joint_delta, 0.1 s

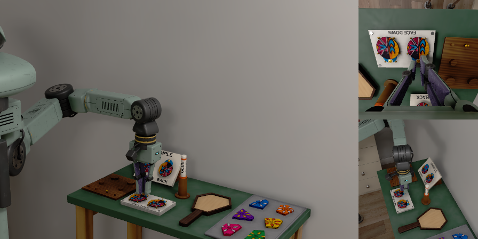R joints -23 100 79 119 76 95 79, 556 -250 37, 0 0 -100, -7 100 0, 10. Torso joints 618. Camera -756 -1289 757, 78 55 -29, 58 -81 3

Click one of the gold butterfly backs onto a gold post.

R500500500500500500500506
